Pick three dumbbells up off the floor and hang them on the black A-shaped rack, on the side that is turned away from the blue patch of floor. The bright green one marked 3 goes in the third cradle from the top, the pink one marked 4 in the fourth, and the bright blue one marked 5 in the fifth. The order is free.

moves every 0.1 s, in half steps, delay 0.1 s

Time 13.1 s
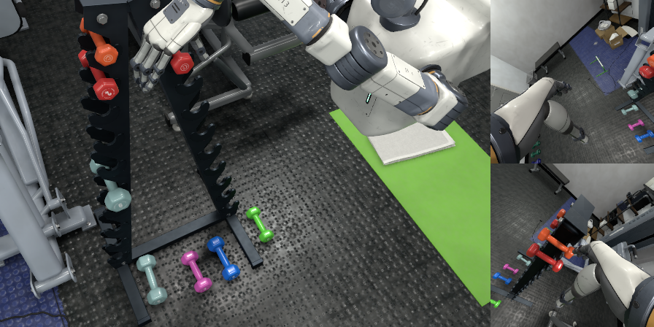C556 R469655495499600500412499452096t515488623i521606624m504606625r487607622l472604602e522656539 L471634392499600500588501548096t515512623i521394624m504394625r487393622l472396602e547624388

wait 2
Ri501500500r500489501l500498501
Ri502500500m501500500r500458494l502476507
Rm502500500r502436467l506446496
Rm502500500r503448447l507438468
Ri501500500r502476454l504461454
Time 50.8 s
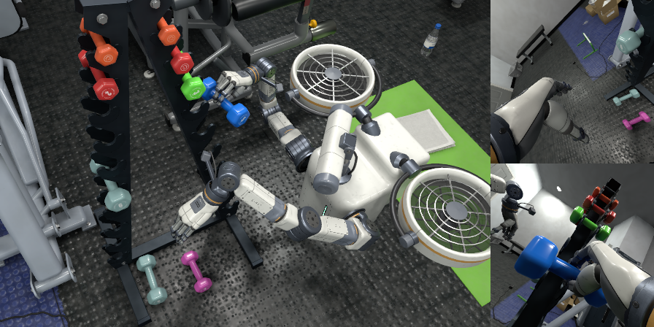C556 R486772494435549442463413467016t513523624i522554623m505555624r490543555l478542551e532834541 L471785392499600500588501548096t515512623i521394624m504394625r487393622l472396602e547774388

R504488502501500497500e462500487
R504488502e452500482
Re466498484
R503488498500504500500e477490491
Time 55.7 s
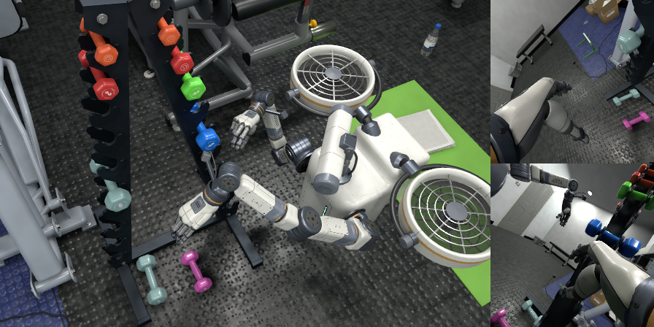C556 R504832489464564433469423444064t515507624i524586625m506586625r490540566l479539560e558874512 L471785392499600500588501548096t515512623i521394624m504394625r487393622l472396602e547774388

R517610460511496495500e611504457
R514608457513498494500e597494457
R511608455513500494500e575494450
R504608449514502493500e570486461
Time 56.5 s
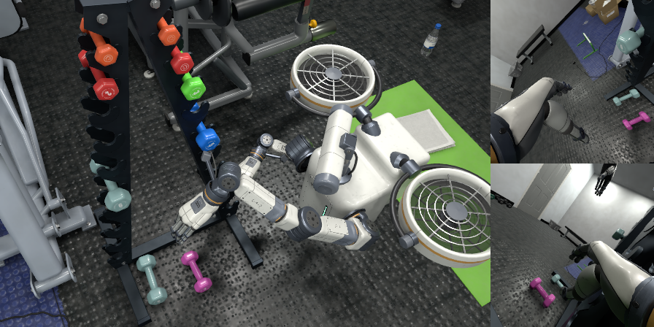C556 R507880467470579447460439432064t515507624i524586625m506586625r490540566l479539560e592868501 L471785392499600500588501548096t515512623i521394624m504394625r487393622l472396602e547775388

R464586428522518486500e487494535
R451582430523520487500e458514528
R441578433520522487500e438532508
R432576437518524488500e425542485
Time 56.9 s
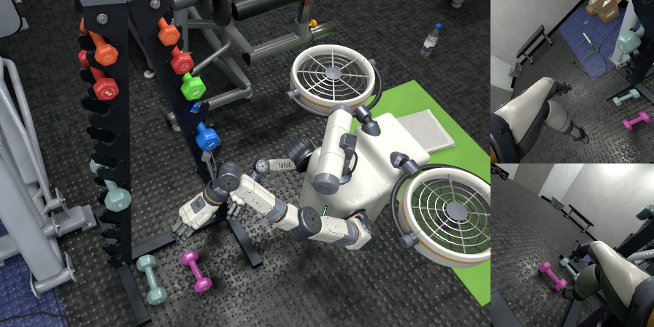C556 R499899452473589464445455430064t515507624i524586625m506586625r490540566l479539560e585870505 L471785392499600500588501548096t515512623i521394624m504394625r487393622l472396602e547774388

R425574442517524489500e418546468
R420572445514524488500e412542455
R417570447513524487500e407534451
R412570448513524487500e399524449
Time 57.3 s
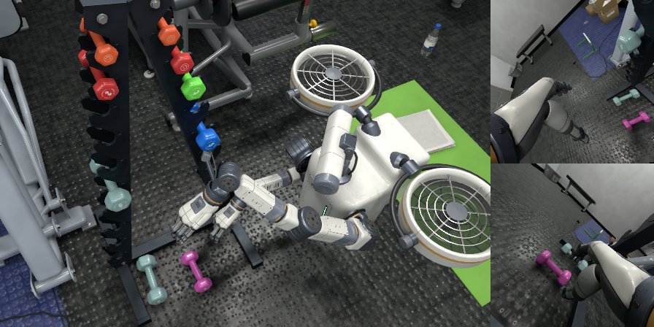C556 R483915439478595478430469436064t515507624i524586625m506586625r490540566l479539560e566879496 L471785392499600500588501548096t515512623i521394624m504394625r487393622l472396602e547774388

R411568453511524488500e396514452
R417560459509522489500e401504456
R423554464508522490500e406496457
R436542476507518493500e422490463
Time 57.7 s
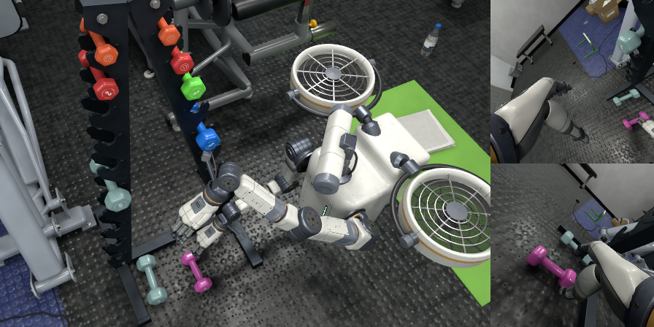C556 R467930428485598489418482445064t515507624i524586625m506586625r490540566l479539560e545881486 L471785392499600500588501548096t515512623i521394624m504394625r487393622l472396602e547775388

R448530484506514494500e440488471
R466516492e462490482
R481508496500506500500e478494493
hold
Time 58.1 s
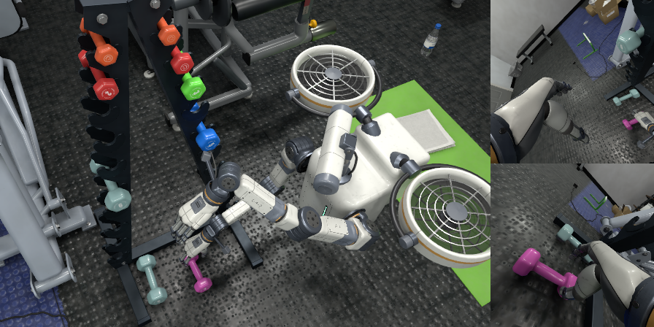C556 R458937424489599493414487451064t515507624i524586625m506586625r490540566l479539560e536878481 L471785392499600500588501548096t515512623i521394624m504394625r487393622l472396602e547774388

hold
hold
R498500501
R499502498t500506500i500495500m500495500
R502520492e491498494
